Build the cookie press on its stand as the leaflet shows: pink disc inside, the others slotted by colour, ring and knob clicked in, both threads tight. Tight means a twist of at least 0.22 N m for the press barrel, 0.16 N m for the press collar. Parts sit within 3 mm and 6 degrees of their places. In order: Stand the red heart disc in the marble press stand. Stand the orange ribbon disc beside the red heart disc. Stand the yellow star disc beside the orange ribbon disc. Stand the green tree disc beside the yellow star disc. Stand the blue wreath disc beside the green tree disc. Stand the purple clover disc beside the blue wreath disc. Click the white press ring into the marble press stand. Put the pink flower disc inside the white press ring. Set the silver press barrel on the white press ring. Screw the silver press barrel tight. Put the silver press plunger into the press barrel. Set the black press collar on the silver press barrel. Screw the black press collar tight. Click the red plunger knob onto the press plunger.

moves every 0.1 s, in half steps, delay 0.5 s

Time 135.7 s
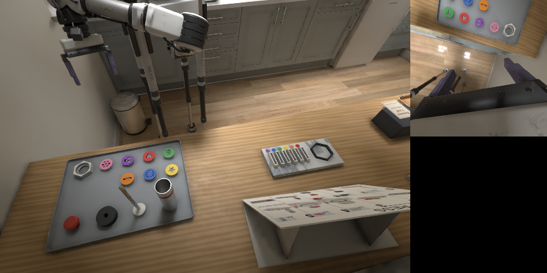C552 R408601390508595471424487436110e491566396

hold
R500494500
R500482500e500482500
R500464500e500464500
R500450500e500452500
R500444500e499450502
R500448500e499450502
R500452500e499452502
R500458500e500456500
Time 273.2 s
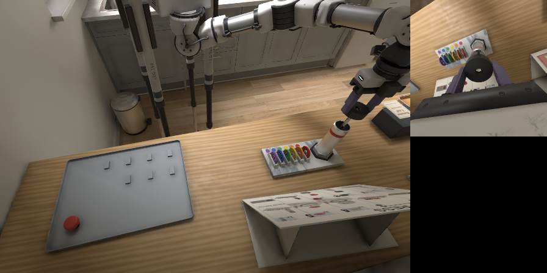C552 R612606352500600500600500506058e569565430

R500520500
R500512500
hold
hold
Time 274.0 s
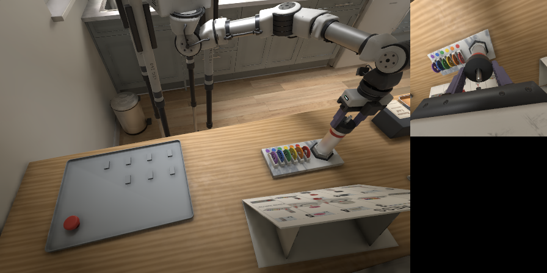C552 R612621353500600500600500506058e571572433

R500500500500612500500
R500500500500616500500
R500500500500616500500e504516498
R500500500500616500500
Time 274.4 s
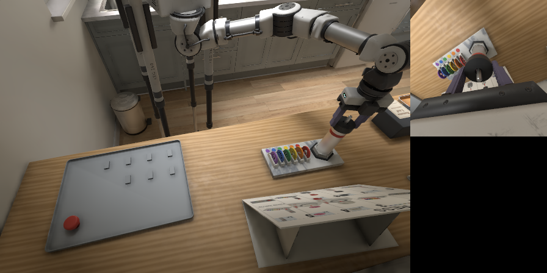C552 R612621353500600500598500479058e571572433

R498500499500614500500
R498500499500614500500
R498500499500616500500
R500500500500616500500
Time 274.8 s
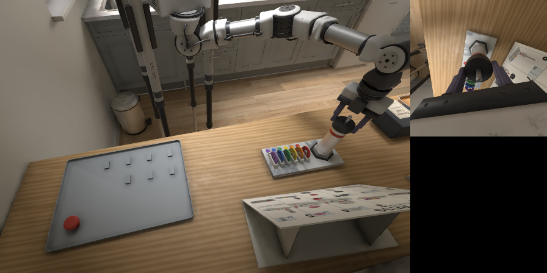C552 R612621353500600500553500415058e572574433

R500500500502616501500
R500500500502616501500
R500500500500616500500
R500500500500616500500
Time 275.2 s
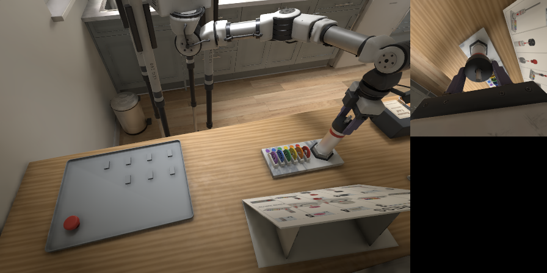C552 R612621353500600500475500403058e572576433

R500500500500616500500
R500500500500616500500
R500500500500614500500
R500500500500614500500
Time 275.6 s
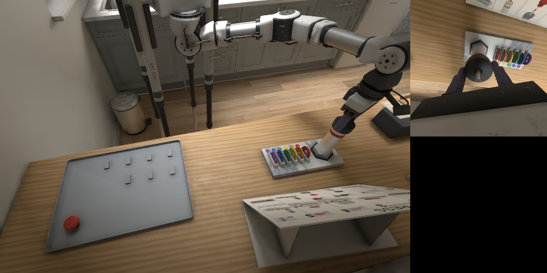C552 R612621352500600500412500453058e572577433

R500500500500616500500
R500500500500616500500
R500500500500616500500
R500500500500616500500
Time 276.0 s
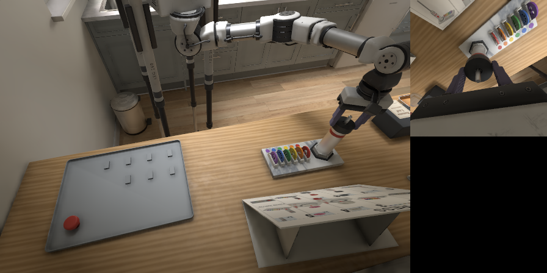C552 R612621352500600500406500533058e573578433

R500500500500616500500
R500500500500612500500
R500500500500596500500
R500500500500576500513
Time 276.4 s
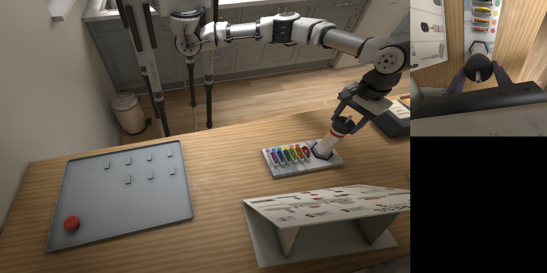C552 R611621353500600500460500592058e573579433

R500500500500544500500
hold
hold
R500500500500500500500
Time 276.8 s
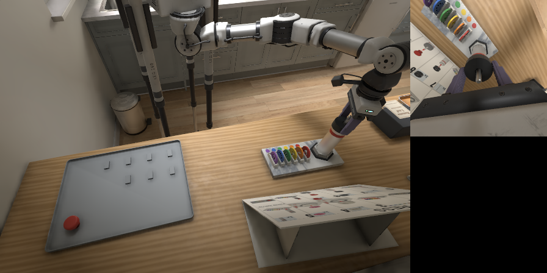C552 R611622353500600500538500592058e573579433

hold
hold
hold
R500500500500496500500
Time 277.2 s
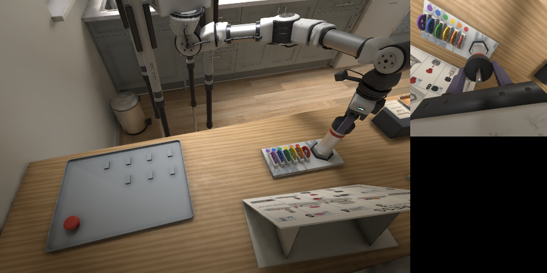C552 R611622353500600500561500579058e573580433

R500500500500476500500
R500500500500452500500
R500500500500424500500
R500500500500404500500e500504500
R500500500500394500500
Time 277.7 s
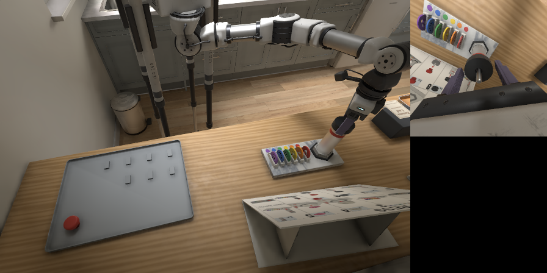C552 R611622353500600500561500579071e573580433

R500500500500392500500
R500498500500392500500
R500500500500392500500
R500500500500392500500
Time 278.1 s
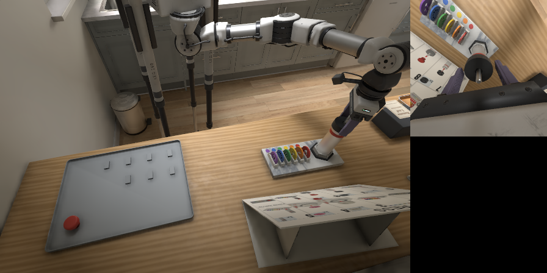C552 R611622353500600500534500594071e573579433

R500500500500392500500
R500500500500392500500
R500500500500392500500
R500500500500394500500
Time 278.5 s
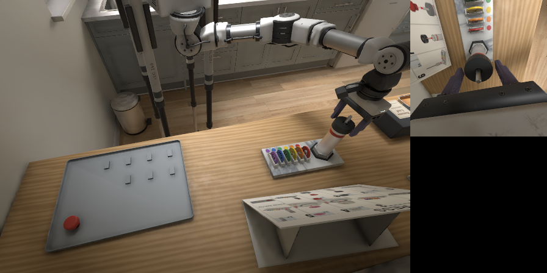C552 R612622353500600500459500591071e573579433

R500500500500394500500
R500500500500392500500
R500500500500392500500
R500500500500392500500e500504503
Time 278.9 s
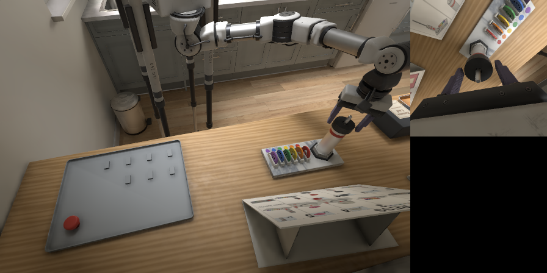C552 R612621353500600500407500537071e573578433

R500500500500392500500
R500500500501392498500
R500500500501396498500
R500500500500412500500
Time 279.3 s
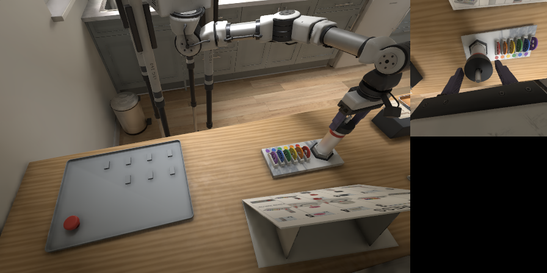C552 R611622353500600500407500462071e572577433

R500500500500432500500
R500500500500462500500
hold
hold
